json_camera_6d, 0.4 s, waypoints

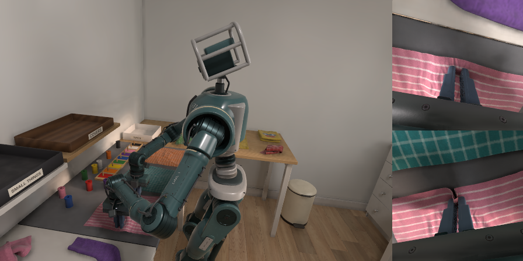R -296 330 1112, -8 94 34, 99 11 -9, 5. L -322 397 927, -7 93 36, -99 -11 10, 10. Base. Camera 732, 6 -93 -35
{"right": {"position": [-0.296, 0.330, 1.112], "rotation": [0.126, -0.325, 0.937, 0.989, 0.114, -0.093], "gripper": 0.005}, "left": {"position": [-0.322, 0.397, 0.927], "rotation": [-0.129, 0.345, -0.930, -0.989, -0.107, 0.098], "gripper": 0.010}, "base": [0.000, 0.000, 0.000]}

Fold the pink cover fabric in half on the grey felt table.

{"right": {"position": [-0.296, 0.323, 1.110], "rotation": [0.128, -0.331, 0.935, 0.989, 0.108, -0.097], "gripper": 0.000}, "left": {"position": [-0.321, 0.386, 0.922], "rotation": [-0.129, 0.346, -0.929, -0.989, -0.108, 0.097], "gripper": 0.037}, "base": [0.000, 0.000, 0.000]}
